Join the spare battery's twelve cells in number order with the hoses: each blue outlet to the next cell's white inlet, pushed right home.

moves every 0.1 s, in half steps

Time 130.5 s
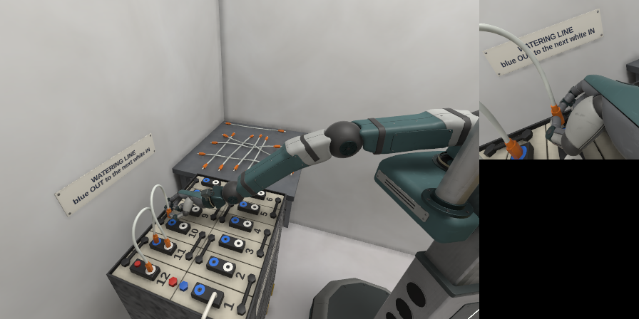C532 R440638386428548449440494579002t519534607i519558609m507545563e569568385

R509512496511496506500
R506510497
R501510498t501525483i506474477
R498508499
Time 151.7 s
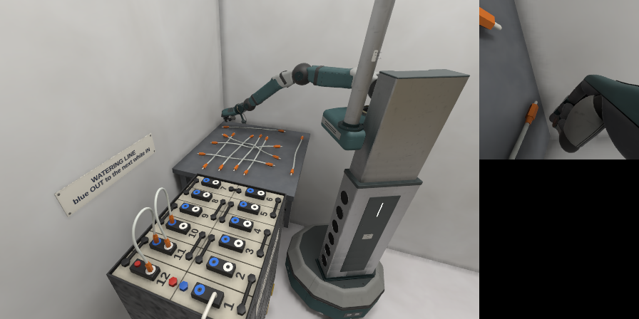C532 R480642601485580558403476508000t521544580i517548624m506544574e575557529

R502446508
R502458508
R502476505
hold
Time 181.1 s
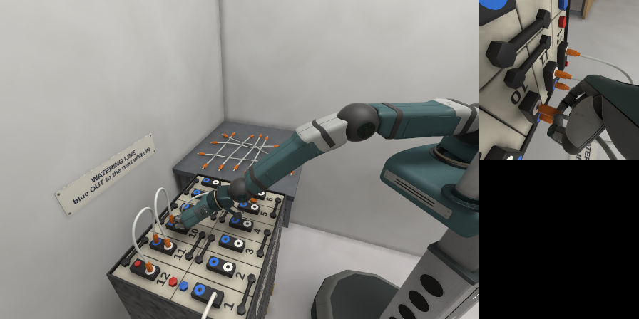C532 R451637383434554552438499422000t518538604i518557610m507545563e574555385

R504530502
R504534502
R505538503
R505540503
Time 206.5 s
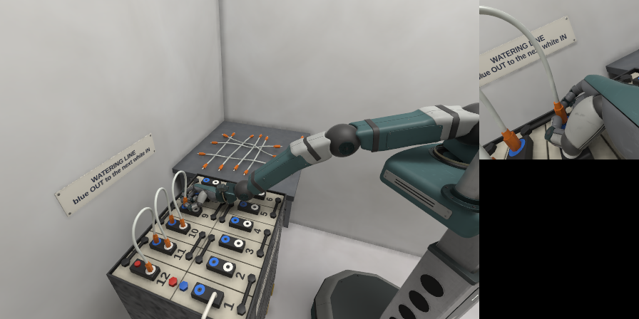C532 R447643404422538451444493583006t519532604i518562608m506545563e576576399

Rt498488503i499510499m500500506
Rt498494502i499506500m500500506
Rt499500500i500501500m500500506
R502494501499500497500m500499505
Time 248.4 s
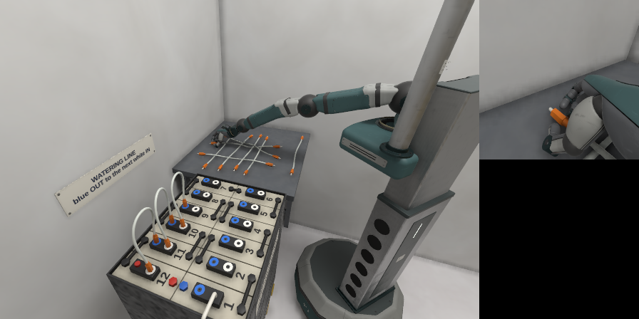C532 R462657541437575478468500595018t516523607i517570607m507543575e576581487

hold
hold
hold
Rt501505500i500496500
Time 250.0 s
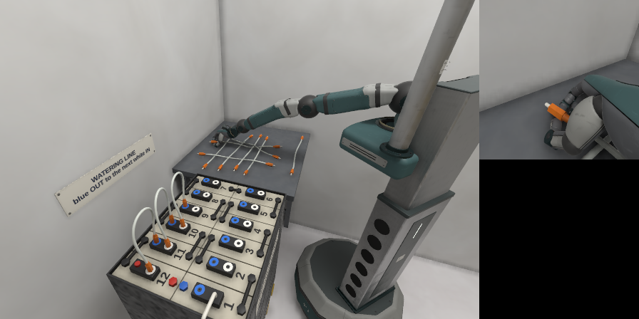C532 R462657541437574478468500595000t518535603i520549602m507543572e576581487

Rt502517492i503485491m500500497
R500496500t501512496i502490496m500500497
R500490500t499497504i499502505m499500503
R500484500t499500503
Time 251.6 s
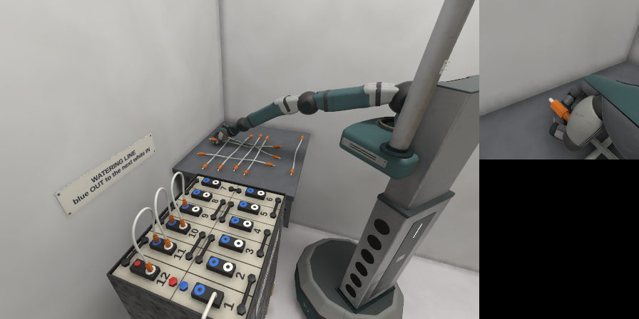C532 R462655541437574478468500595000t517541606i519550607m506543568e575577488

Rt502509492i502492493m500500497
Rt502507494i502494495m500500497
R500498500t501502497i501499498m500500497
Rt501499500i501502501m500500497
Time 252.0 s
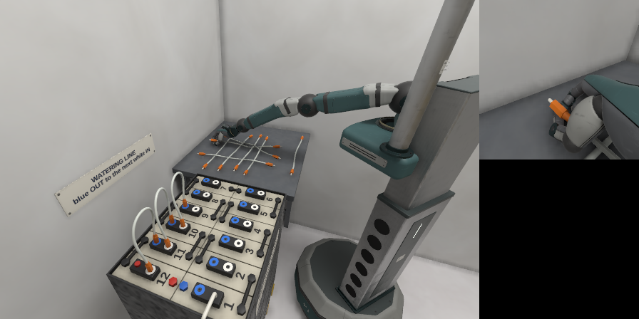C532 R462656541437574478468500595000t517540605i520551606m506544564e575580487

Rt500497500i500504501m500500499
Rt499491502i499511502m500500504
Rt499484501i498518501m500500506
Rt499484501i497518500m500498508
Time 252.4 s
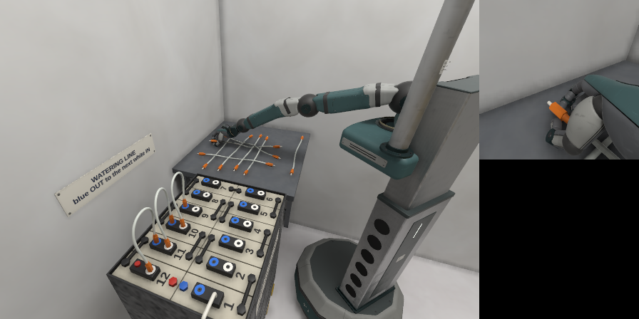C532 R461656541437574478468500595010t517529606i519565608m506543568e575580487

Rt500489500i498511500m500500506
Rt500496500m500501505
R500490500
R500472500i500499500
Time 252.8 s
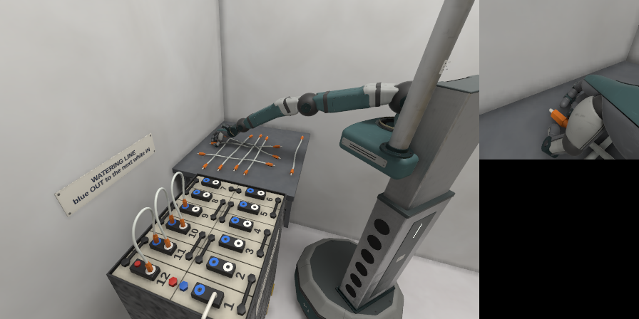C532 R461655541437574478468500595021t517522606i517572608m506544574e575579487

R500460500t500501500m500500501
R503462499
R503474499
R500488500t500501500i500499500
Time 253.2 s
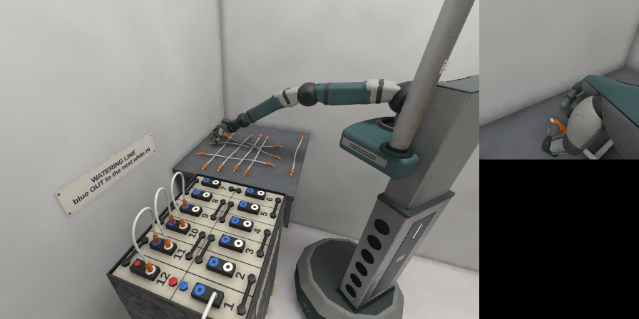C532 R462648541437574478468500595020t517523606i517571608m506544574e574568488

hold
hold
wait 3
R498500499
hold
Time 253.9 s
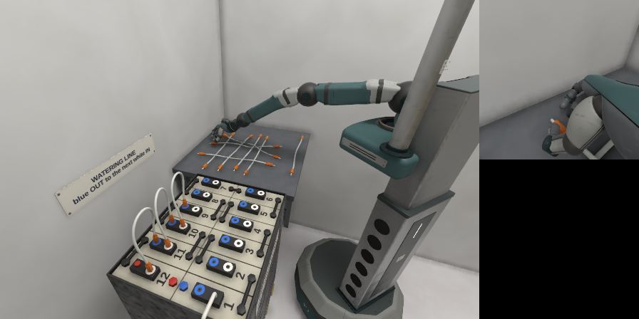C532 R461648541437574478468500595019t517523606i517570608m506544574e574568488

hold
hold
R519486499
R539476496500502500500
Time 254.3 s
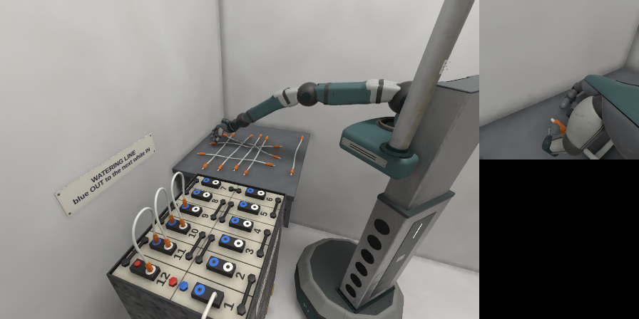C532 R462648541437574478468500595019t517523606i517570608m506544574e573566488

R554474493
R553488490500502500500
R535506494
R515520497
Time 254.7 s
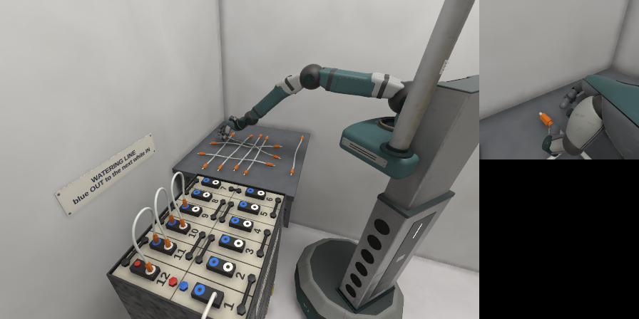C532 R472645540436574480469500595019t517523606i517570608m506544574e574551490

R503518499
R500508500
hold
hold
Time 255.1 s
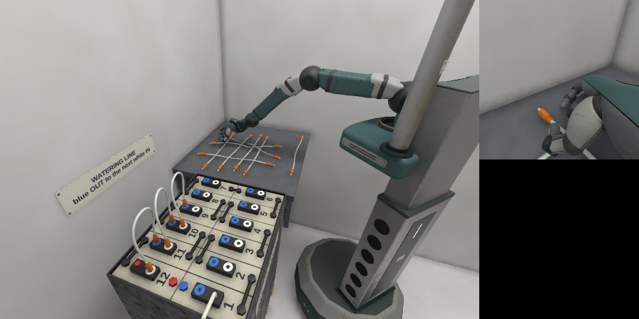C532 R472647539436574480469500595019t517523606i517570608m506544574e574552490

R483506502
R465512506
R452520508500498500500
R452526508500498500500
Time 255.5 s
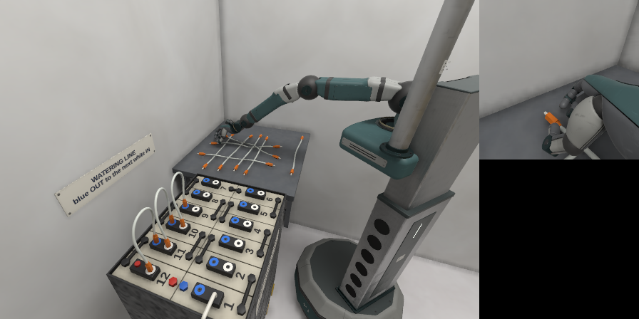C532 R465650541437574479468500595019t517523606i517570608m506544574e574561489

R466532504500498500500
R480532503
R492526502
R499518502
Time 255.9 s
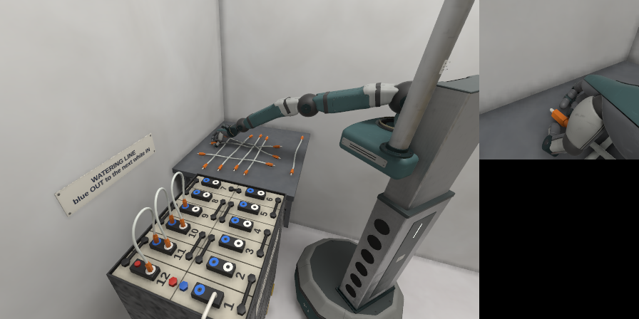C532 R461656541437575478468500595019t517523606i517570608m506544574e575580487

R500508500
hold
hold
hold
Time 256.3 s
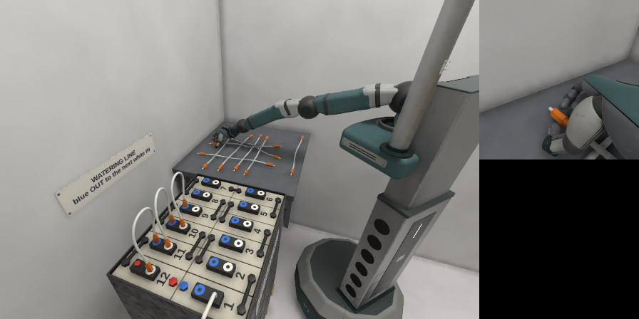C532 R461657541437574478468500595019t517523606i517570608m506544574e576582487

Rt501504500i501495500
hold
Ri500495500
Rt500503500i500495500
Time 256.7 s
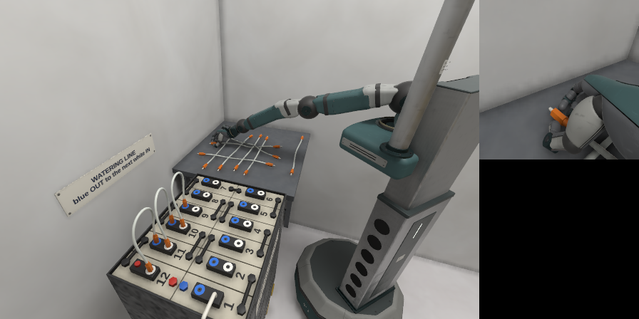C532 R461657541437574478468500595013t517527606i518565608m506544574e576582487

Ri500495500
Rt500498500i501495500
Rt500497500i501494500
Rt501509496i502491495m500500498
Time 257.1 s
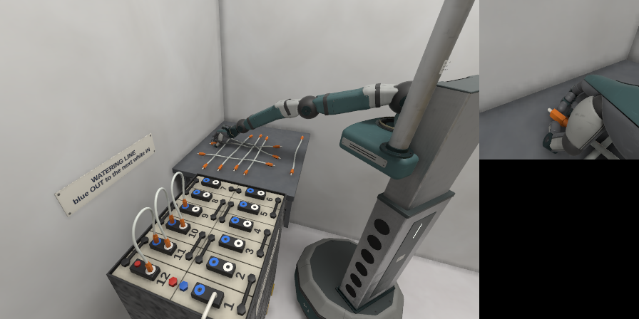C532 R461657541437574478468500595011t517526607i519559608m506544574e576582487

Rt502521491i503484489m500500497
Rt503528485i504479483m500500497
R500496500i504482487m500500497
R500492500t503527485i504480486m500500497
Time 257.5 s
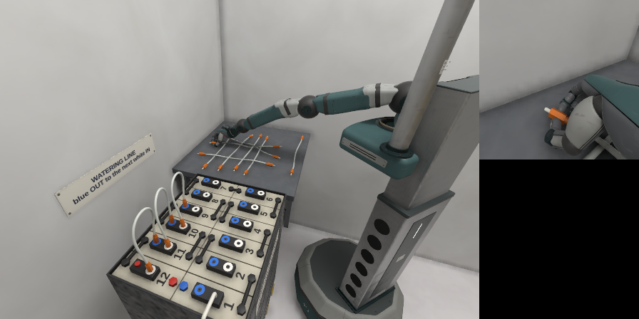C532 R461656541437574478468500595004t518531606i519556606m506545572e576581487

R500486500m500500497
R500482500t503525484i505479485m500500497
R500484500i505479484m500500497
R501492498
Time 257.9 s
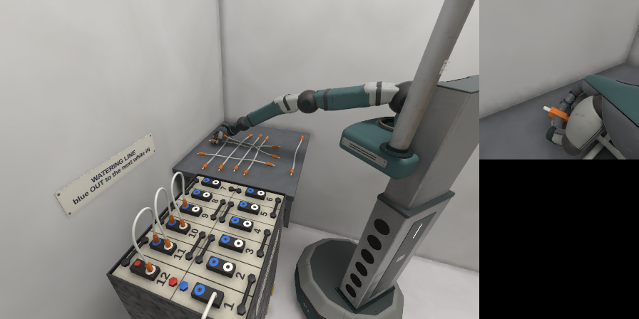C532 R461653541437574478468500595002t518535605i519557607m506546567e575576488

Ri505478483m500500497
hold
hold
Rt503521486i505477482m500499498
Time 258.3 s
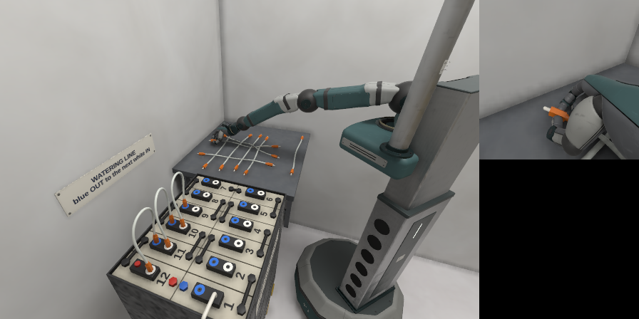C532 R462653541437574478468500595001t518535605i519557608m506546565e574575488

hold
R496500498
hold
hold
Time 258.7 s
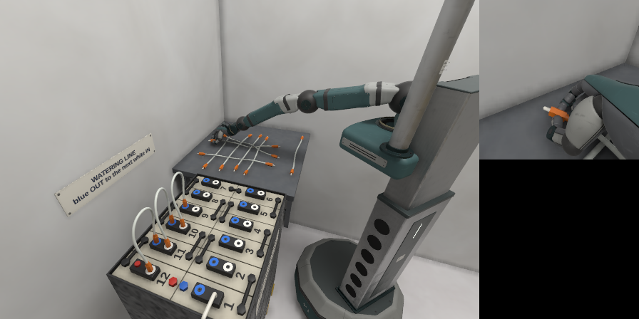C532 R461653541437574478468500595001t518535605i519557608m506545563e575576488

hold
R499492497507494499500
R499482497516490500500
R498468499524484502500
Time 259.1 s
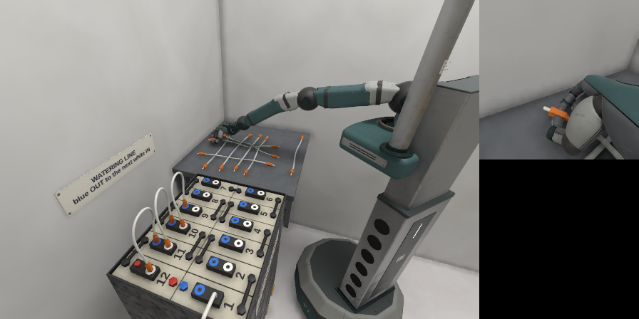C532 R461651541438576481463493593001t518535605i519557608m506545563e574573488

R498462499531482501500
R499460497534480500500
R502460496537482499500
R502460496537482499500
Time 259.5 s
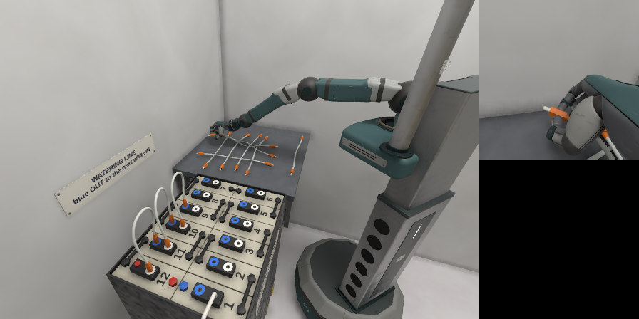C532 R462643542439579492452471583001t518535605i519557608m506545563e573563488

R504462497537484499500
R505464496537484499500
R506466497537486499500
R506466497538486498500
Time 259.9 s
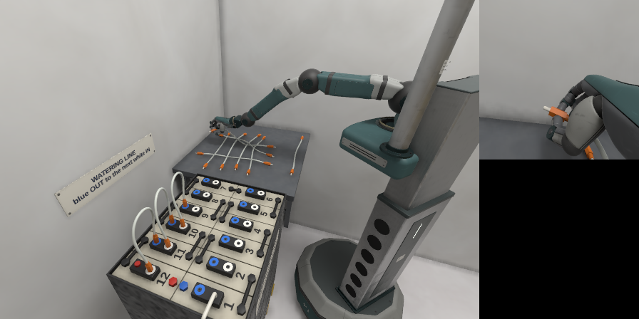C532 R463636542440579507444452567001t518535605i519557608m506545563e573555488

R506466497539488499500
R507466495539488499500
R507466495539490499500
R509466496539490499500
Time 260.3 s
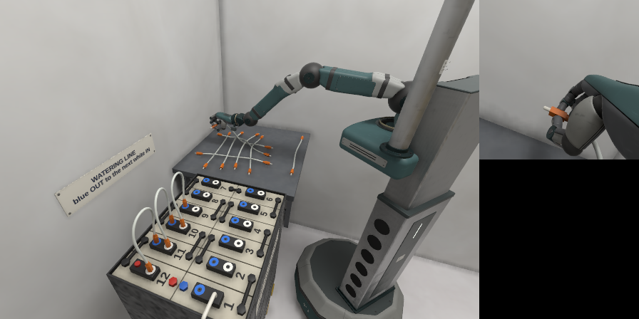C532 R465628542439576524439436546001t518535605i519557608m506545563e573549487

R509468496538492498500
R509468496538494498500
R506468497540494497500
R508468498540494497500
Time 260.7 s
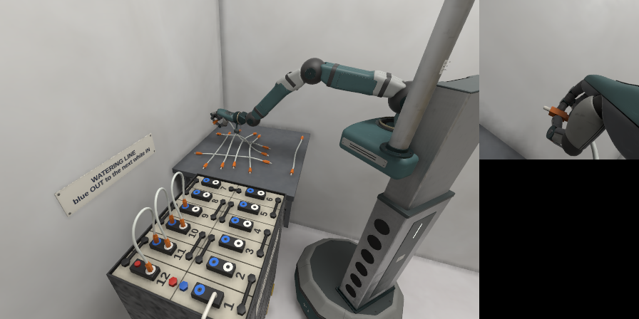C532 R467622542439567542436427524001t518535605i519557608m506545563e574545487

R508468498540496497500
R509468496539498499500
R509468496539498499500
R511462497542500498500
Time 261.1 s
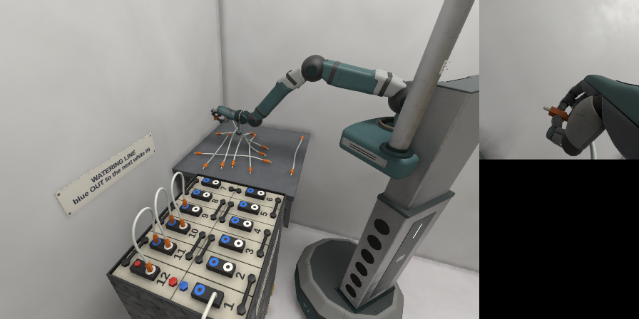C532 R469614542439554558435424501001t518535605i519557608m506545563e574542486

R516456495542500498500
R524438493539502499500t502521487i505477481m500500499
R535420490535504498500
R545404488530504498500
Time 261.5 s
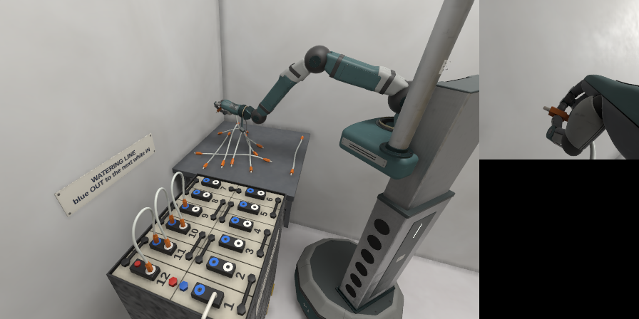C532 R474600541441536572434427482001t518535605i519557608m506545563e576534485

R552400485524504497500
R552400476519502499500
R551406461517500498500
R539422437513496498500
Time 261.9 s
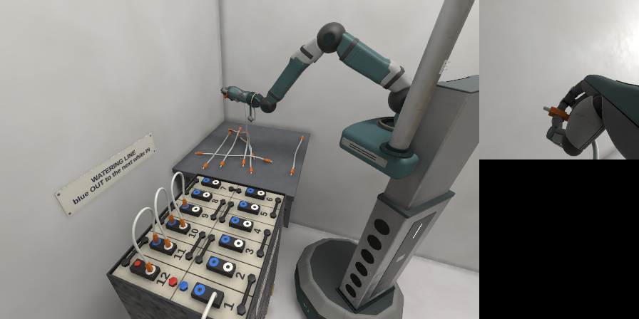C532 R485580535442527577433431473001t518535605i519557608m506545563e583515480

R529442413509492496500
R513466396503486495500
R502484387500484496500
R497496384498482495500
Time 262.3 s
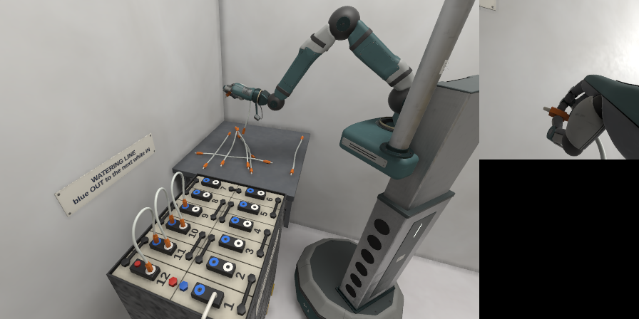C532 R487574513435526572434434465001t517535605i519557608m506545563e588504471

R493500383498482495500
R494500381498480495500
R492500380500480496500
R491502382500480496500
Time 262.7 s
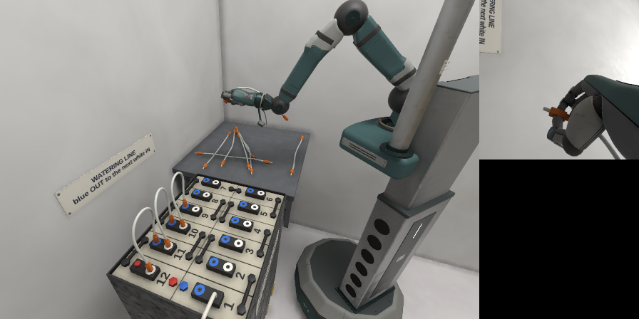C532 R485574489427529562437436456001t517535605i519557608m506545563e589500462

R486504383500480496500
R482504383500480496500
R477506383500480496500
R472508384499480497500
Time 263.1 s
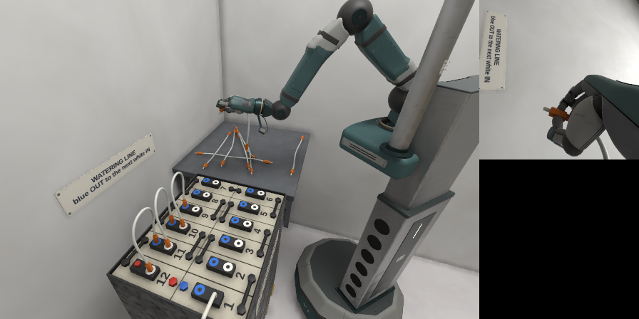C532 R481575466420531551442437447001t517535605i519557608m506545563e588499453

R466512386499480497500
R463514389499480497500
R461514388499482497500
R461514388501482498500
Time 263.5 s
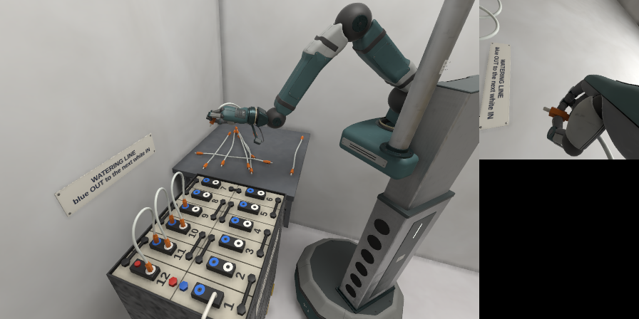C532 R473578443414532540449438440001t517535605i519557608m506545563e584503445

R459514387501482498500
R458514389499482497500
R460514389499484497500
R462520390501484498500
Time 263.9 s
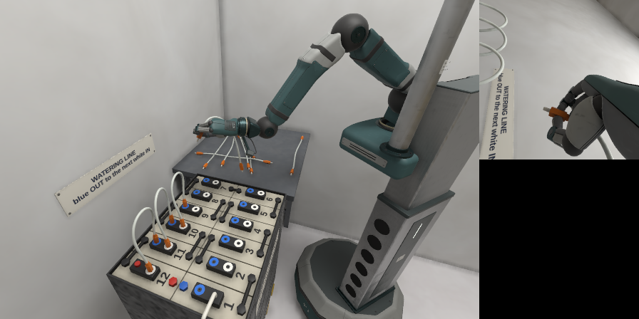C532 R465581424411533531454439435001t517535605i519557608m506545563e580509437

R462530393501484498500
R467552405502486496500i505477480
R474572422503490495500
R486596454506494494500
